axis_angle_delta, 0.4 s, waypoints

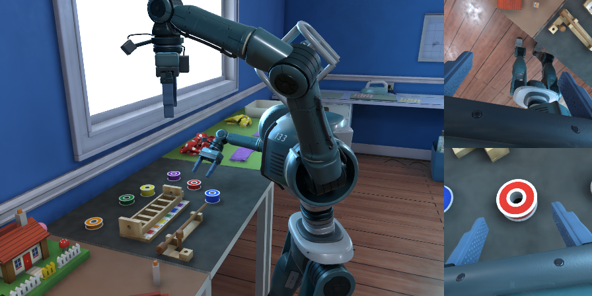R 354 -541 59, 52 51 -68, 70 -71 0, 82. L 420 233 531, 0 0 -100, 0 -100 0, 110. Base. Camera 356 1055 694, -6 -95 -31, -100 7 -1

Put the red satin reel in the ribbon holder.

right position: 2.7 2.8 -4.1; rotation: -0.02 0.10 -0.99 0.5
left position: 0.0 0.0 0.0
base: 0.0 0.0 0.0
